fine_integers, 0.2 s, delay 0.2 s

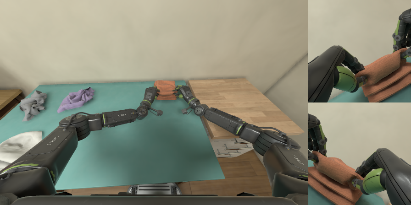R 646 -145 882, 68 46 -57, 55 19 82, 4, tips 16 34 125, 20 53 126, 3 52 127, -12 47 122, -27 49 109. L 641 -26 880, 74 -37 -56, -56 12 -82, 2, tips 17 -35 124, 22 -52 126, 4 -51 126, -13 -47 122, -28 -49 109. Base. Head 0 48. Camera 103 -1 1371, 67 0 -74, 0 -100 0
64649,-14540,88192,13268,21085,12008,369,1607,3398,12471,2018,5304,12639,314,5229,12655,-1218,4743,12199,-2723,4901,10927,64073,-2561,88049,-14306,19885,-11447,231,1660,-3467,12419,2222,-5246,12616,445,-5149,12588,-1254,-4696,12174,-2797,-4898,10931,0,0,0,24,8357

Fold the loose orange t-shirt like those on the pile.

65952,-14554,89894,13315,21179,11874,0,1710,5406,11770,1959,3906,12106,412,4588,12333,-1207,4759,12172,-2710,4925,10925,65331,-2454,89777,-14311,20036,-11425,0,1695,-5224,11805,2001,-4101,12162,462,-4604,12293,-1253,-4717,12173,-2786,-4971,10930,-3,8,2,53,8355
